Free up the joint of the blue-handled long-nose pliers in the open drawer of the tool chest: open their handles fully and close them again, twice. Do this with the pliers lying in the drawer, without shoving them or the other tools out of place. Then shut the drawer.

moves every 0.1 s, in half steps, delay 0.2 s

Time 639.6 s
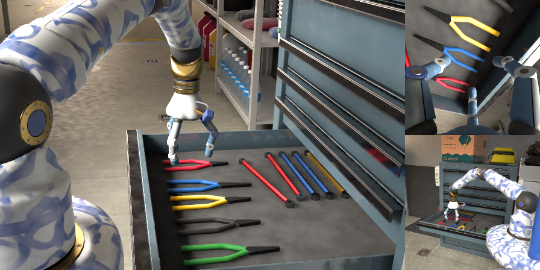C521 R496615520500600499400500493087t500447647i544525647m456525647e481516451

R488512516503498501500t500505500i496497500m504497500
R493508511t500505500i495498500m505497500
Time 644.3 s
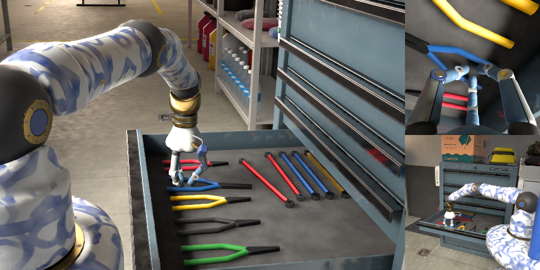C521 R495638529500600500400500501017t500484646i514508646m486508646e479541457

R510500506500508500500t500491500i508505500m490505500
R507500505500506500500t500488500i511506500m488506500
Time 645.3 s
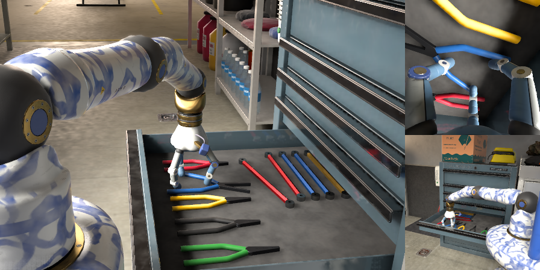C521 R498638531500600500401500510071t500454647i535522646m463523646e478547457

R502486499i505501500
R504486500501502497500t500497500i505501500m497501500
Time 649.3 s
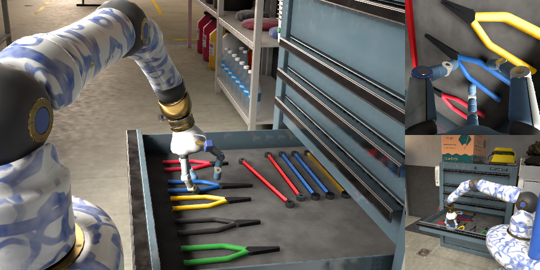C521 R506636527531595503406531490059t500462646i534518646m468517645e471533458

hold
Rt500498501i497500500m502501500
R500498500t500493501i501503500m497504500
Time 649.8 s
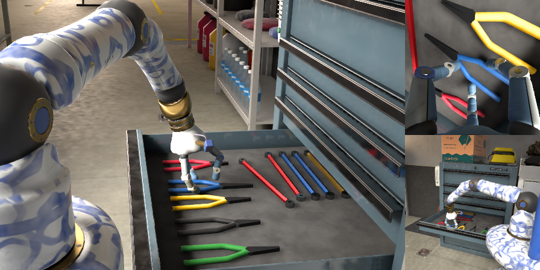C521 R506636527531595503405531490056t500465646i534517646m469516646e471533458

R500482500t500495500i504503500m495504500
R500478500t500503500i498499500m502499500
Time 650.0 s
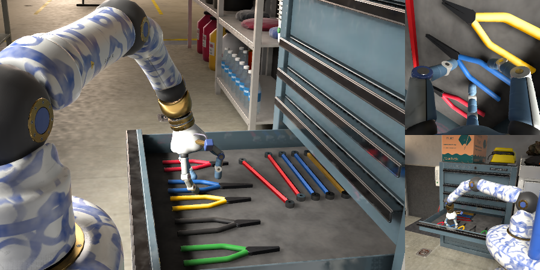C521 R506635527531595503405531490066t500459647i536521646m465520646e471533458

R502482499501500502500t500505500i496498500m504498500
R502490499499500503500t500505500m504498500
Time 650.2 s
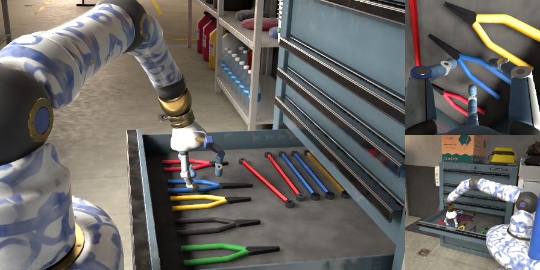C521 R506633527531595503406531490069t500457646i537521646m463521646e471531458

R497496499499500505500t500505500i496498500m504498500
R491500501500500507500t500505500i496498500m504498500
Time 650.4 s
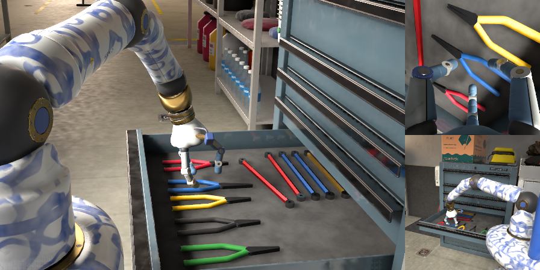C521 R506632527530595503405531490062t500461647i534520646m466520646e471529458

R488502500499500510500t500505500i496498500
R486502499500500512500t500505500i496498500m503498500
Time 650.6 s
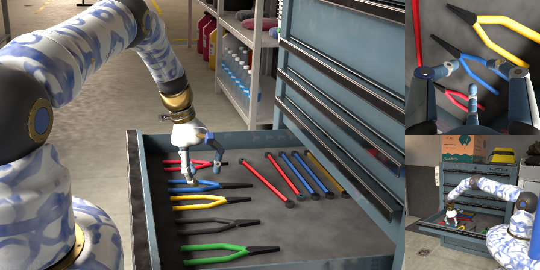C521 R506632527528596503405529490058t500464646i532519646m468519646e472529458

R485502497498500513500t500505500i496498500m503498500
R482502497498500513500t500505500i496497500m503498500
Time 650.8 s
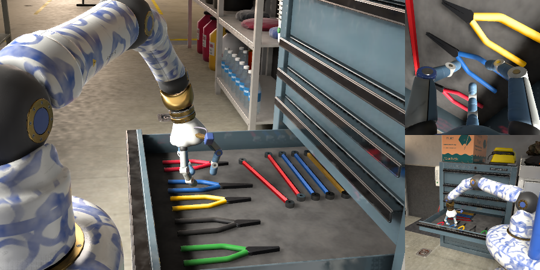C521 R504632527525597502404525490052t500467646i530518646m470518646e473529457

R480502498499500514500t500505500i496497500m503498500
R480502498499500514500t500505500i496497500m503498500
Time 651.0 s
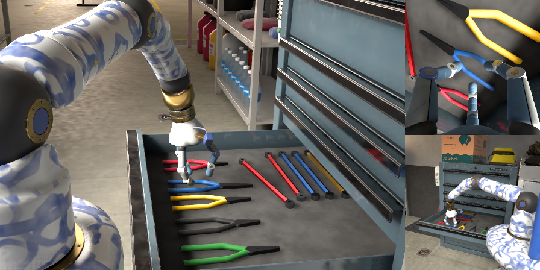C521 R502632527520598502403520490047t500470646i528516646m472516646e474529457

R482502497499500514500t500505500i496498500m503498500
R480502498498500513500t500505500i496498500m503498500
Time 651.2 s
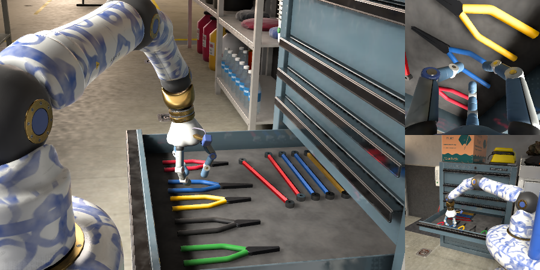C521 R500632526517599502402517490043t500473646i526515646m473516646e475530457

R480500498498500513500t500505500i496498500m503498500
R478502499498500513500t500505500i496498500m503498500
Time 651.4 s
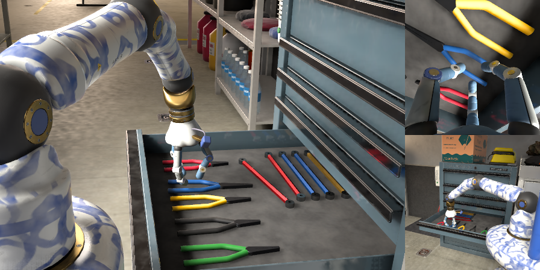C521 R498633526511599501401511490037t500477646i523513646m475514646e477530456

R483500498500500512500t500505500i496498500m503498500
R486500499501500509500t500505500i496498500m503498500
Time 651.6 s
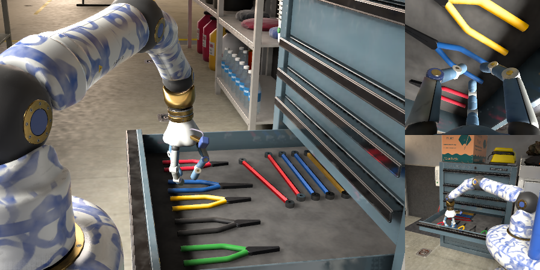C521 R495633526506600500401506490031t500480646i521512646m477513646e478530456

R490500499500500507500t500505500i496498500m503498500
R495500499t500505500i496498500m503498500
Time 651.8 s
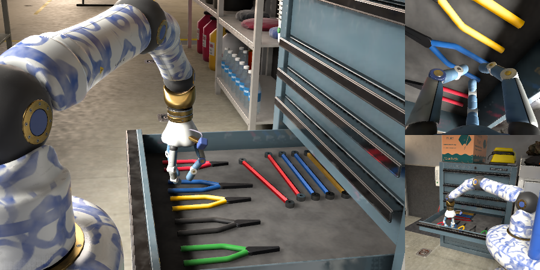C521 R493633526502600500401502490026t500483646i519511647m479512646e479531456

Rt500505500i496497500m503498500
Rt500505500i496497500m503498500
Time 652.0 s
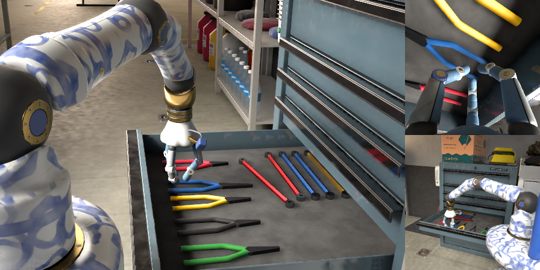C521 R492633526500600500401500490021t500486647i516510647m480511646e479531456

Rt500505500i496497500m504498500
Rt500505500i496498500
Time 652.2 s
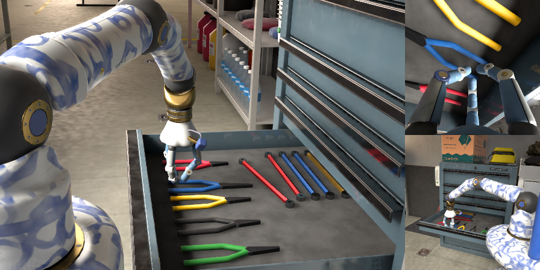C521 R492633526500600500401500490016t500489647i514508647m482510646e479531456

Rt500505500i495498500m504498500
Rt500503500i495498500m504498500
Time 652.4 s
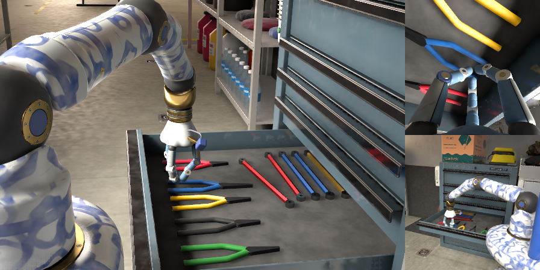C521 R492633526500600500401500490012t500491647i513507647m483509646e479531456

R500500500i495497500
R503510501500502500500i495496499m504498500
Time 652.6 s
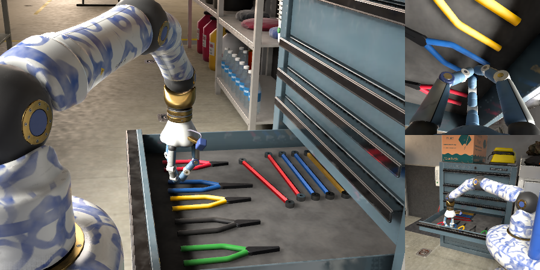C521 R492633526500600500401500490007t500494647i510506647m485508646e479531456

R503518501500506500500i495496499m504498500
R503520501m504498500
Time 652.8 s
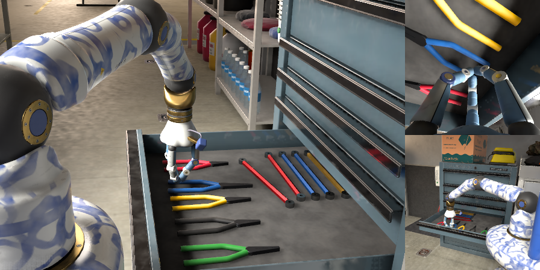C521 R492633526500600500401500490004t500495647i509506648m488507646e479531456

R500516500m504498500
R500510500m504498500
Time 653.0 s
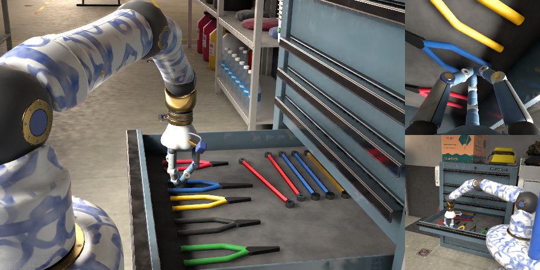C521 R493636526500600500400500492001t500494647i508505648m490506646e479533456

R500506500t500497499i500500498m501499500
R504504502500502500500t500492499i505503498m496502499
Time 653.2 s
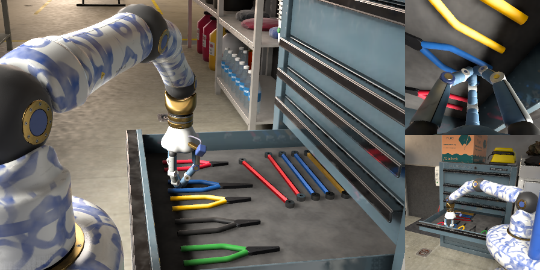C521 R493637526500600500400500492000t500494648i507504648m491505647e479534456

R507502505500506500500t500499499i500500498m501499499
R508500507500508500500t500496500i504502500m496502500
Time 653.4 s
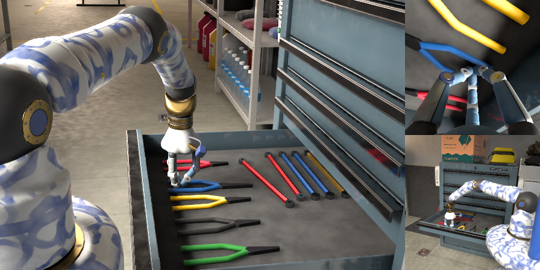C521 R493638526500600500400500492002t500492647i508504648m492505647e479535456

R509498508500510500500m496502501
R508498509500512500500t500491500i508505500m490506500
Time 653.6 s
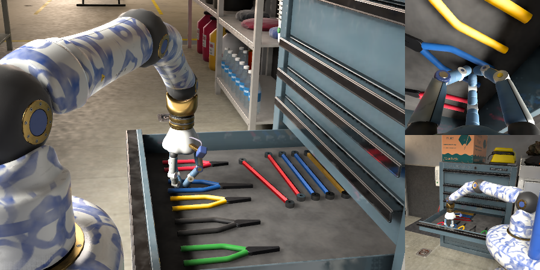C521 R494638526500600500400500495005t500490647i509505646m491505646e479536456

R509500508500512500500t500498500i502501500m495503501
R509500508500510500500t500494500i505503500m492505500
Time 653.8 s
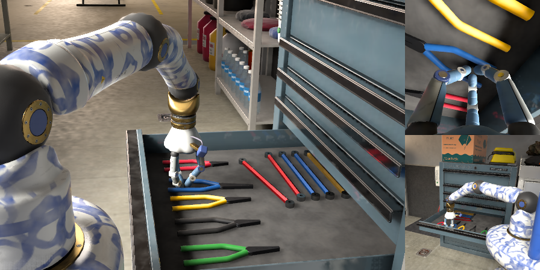C521 R495638527500600500400500499010t500487647i511506647m489506646e479538456

R509500508500510500500t500497500i502502500
R509500508500510500500t500492500i507504500m490505500
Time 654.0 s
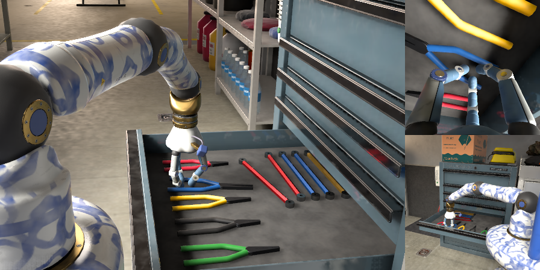C521 R495638528500600500400500502017t500484647i514508647m485509646e479540457

R510500506500510500500t500498500i503502500m496502500
R510500506500508500500t500494500i507504500m493503500
